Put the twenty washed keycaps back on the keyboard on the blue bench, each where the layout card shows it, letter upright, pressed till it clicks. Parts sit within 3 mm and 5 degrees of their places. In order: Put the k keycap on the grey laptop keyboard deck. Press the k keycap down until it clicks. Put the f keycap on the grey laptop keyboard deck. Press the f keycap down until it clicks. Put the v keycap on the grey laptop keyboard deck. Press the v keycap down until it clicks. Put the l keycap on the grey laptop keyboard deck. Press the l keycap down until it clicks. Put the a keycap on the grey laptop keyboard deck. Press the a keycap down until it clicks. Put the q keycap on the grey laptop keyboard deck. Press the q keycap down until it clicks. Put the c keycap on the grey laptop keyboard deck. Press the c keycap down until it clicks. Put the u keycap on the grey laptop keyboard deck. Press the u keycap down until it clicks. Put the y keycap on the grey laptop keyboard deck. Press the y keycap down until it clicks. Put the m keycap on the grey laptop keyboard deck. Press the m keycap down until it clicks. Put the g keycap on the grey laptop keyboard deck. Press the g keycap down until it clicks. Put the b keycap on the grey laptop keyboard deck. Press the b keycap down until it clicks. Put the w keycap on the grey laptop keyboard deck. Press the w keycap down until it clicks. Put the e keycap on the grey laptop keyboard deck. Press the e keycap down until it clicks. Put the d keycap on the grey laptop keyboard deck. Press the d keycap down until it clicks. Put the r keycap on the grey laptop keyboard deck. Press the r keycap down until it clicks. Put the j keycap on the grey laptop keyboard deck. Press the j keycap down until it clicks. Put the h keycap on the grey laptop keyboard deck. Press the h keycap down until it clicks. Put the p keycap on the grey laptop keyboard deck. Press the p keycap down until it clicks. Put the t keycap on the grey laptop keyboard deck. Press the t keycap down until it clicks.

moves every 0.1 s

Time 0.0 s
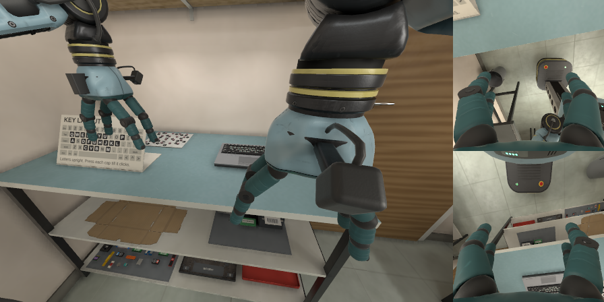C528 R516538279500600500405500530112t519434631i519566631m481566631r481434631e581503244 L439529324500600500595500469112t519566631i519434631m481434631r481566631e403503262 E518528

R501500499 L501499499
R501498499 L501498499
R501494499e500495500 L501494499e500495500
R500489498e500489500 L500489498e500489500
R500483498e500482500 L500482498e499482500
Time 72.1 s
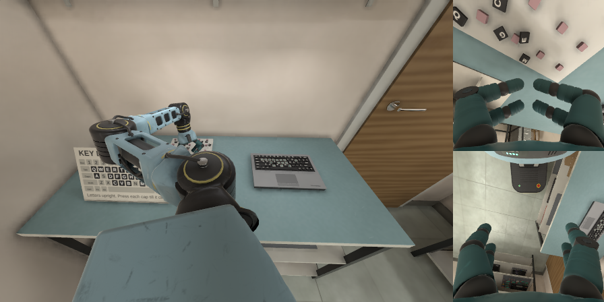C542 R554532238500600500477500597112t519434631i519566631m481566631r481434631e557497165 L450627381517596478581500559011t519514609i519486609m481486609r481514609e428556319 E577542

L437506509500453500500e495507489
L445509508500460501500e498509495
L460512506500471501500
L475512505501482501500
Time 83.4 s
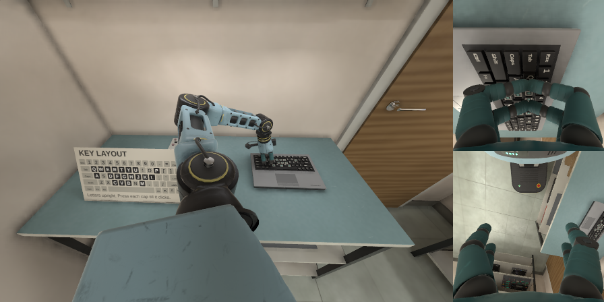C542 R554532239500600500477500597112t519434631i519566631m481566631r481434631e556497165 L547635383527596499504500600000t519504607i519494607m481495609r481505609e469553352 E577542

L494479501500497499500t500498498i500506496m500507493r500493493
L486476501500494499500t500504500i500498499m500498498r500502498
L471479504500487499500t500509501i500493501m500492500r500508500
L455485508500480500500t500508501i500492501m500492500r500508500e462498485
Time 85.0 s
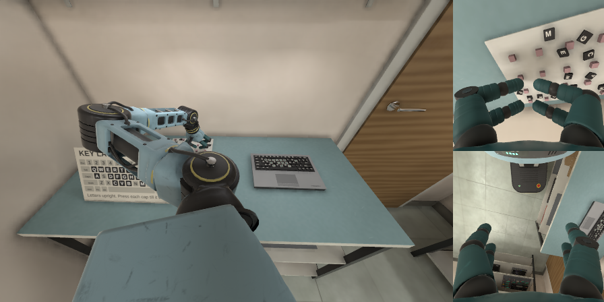C542 R554532238500600500477500597112t519434631i519566631m481566631r481434631e557497165 L456627400507596527402501521012t519514609i519486609m481486609r481514609e428545319 E577542

L424505510500467501500e510469507
L434507509500472501500e513478513
L452510506501479501500e510490512
L469511503501487501500
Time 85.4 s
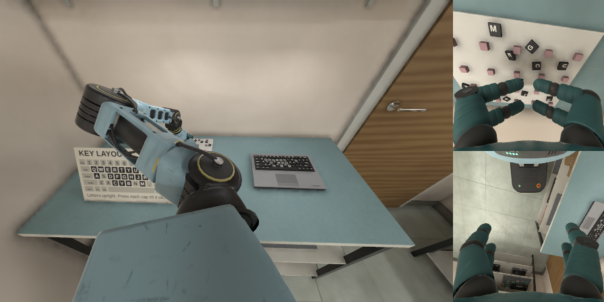C542 R554532238500600500477500597112t519434631i519566631m481566631r481434631e556497165 L436630402499596527400501491012t519514609i519486609m481486609r481514609e431537322 E577542

L485510501
L494508500500498501500
L499505499500499501500
hold
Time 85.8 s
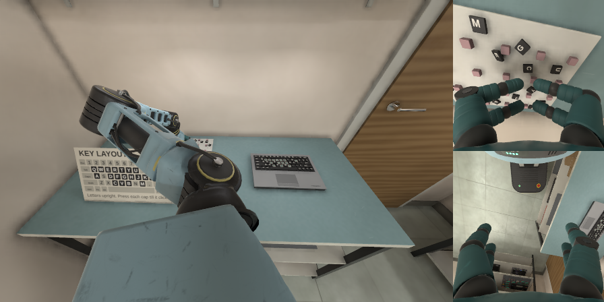C542 R554532238500600500477500597112t519434631i519566631m481566631r481434631e557497164 L432633403496596527401500485012t519514609i519486609m481486609r481514609e432538323 E577542

hold
hold
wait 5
L501508499
L501515499
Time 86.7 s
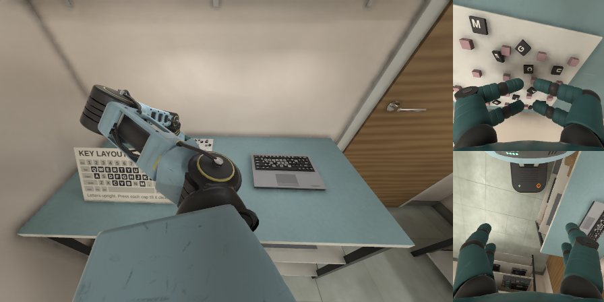C542 R554532238500600500477500597112t519434631i519566631m481566631r481434631e557497165 L432634403496596527401500485012t519514609i519486609m481486609r481514609e432538324 E577542

L501517500
L500513500
L500508499
Lt500495500i500505500m500505500r500495500
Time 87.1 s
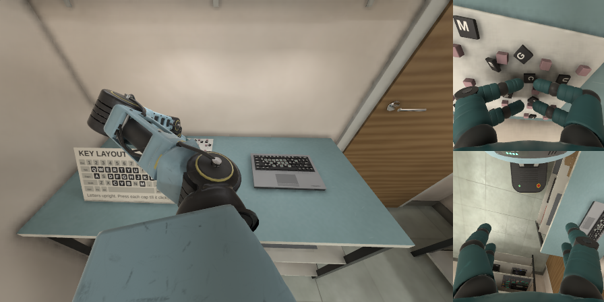C542 R554532238500600500477500597112t519434631i519566631m481566631r481434631e557497164 L432639403496596527401500485012t519514609i519486609m481486609r481514609e433541325 E577542

hold
Lt500495500i500505500
Lt500502500i500499499m500505500r500495500
Lm500505500r500495500
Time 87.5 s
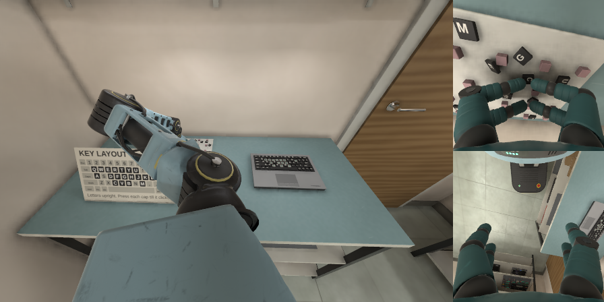C542 R554532238500600500477500597112t519434631i519566631m481566631r481434631e556498165 L432639403496596527401500485006t519510609i519489610m481491609r481509609e433541326 E577542

hold
Lt500497499i500503499m500500499r500499499
Lt500495498i500506498m500502497r500498497
hold
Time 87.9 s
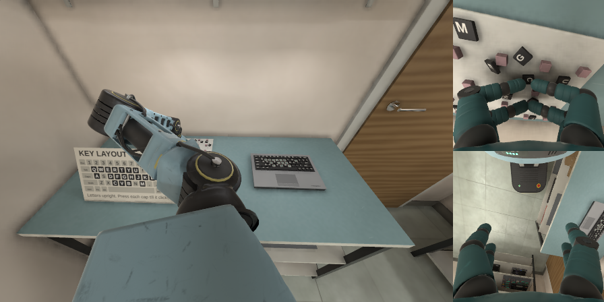C542 R554532238500600500477500597112t519434631i519566631m481566631r481434631e556497165 L432639403496596527401500485006t519510608i519489609m481493608r481506608e433541326 E577542

hold
Li500506497r500498498
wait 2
L500496499
L501491499
L505484498500502500500i500505497
L513480497500505500500t500498499i500503498m500500499r500500499
